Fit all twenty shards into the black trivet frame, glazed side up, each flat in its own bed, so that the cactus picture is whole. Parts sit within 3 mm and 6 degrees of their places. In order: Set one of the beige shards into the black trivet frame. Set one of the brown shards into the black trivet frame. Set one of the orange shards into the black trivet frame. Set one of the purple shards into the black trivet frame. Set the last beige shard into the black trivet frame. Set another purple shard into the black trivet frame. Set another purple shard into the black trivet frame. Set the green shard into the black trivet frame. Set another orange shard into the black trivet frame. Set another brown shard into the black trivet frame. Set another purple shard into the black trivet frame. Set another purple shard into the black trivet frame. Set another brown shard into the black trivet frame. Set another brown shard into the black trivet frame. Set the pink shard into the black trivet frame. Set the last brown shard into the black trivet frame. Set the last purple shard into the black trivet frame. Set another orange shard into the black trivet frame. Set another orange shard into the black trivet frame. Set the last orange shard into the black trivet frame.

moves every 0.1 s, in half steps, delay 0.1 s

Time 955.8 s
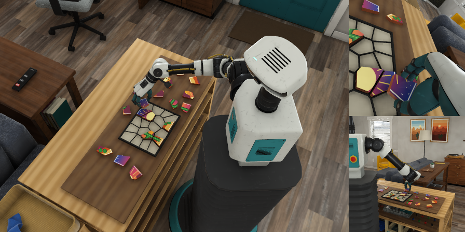C557 R465839489493599493420490440042t516515624i524571625m506574626r490543555l478542551e561770489

R507496505498452502500
R515496509498452502500
R516498511498452502500
R519510509498458502500
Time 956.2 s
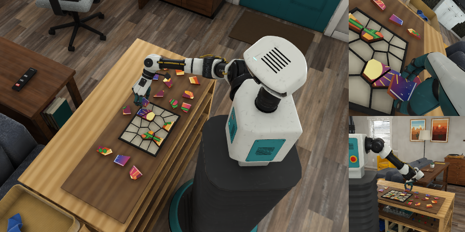C557 R466839490494599489443488419042t516515624i524571625m506574626r490543555l478542551e549770487

R519518507498468500500
R516518503500478498500
R510512500500488500500
hold
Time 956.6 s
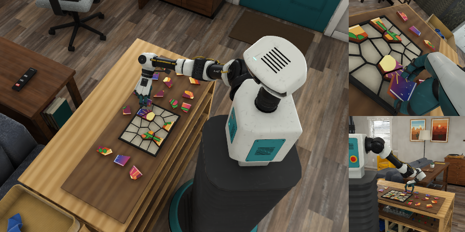C557 R470842492497599486467485407042t516515624i524571625m506574626r490543555l478542551e538769483

hold
R502496498502500498500
hold
hold
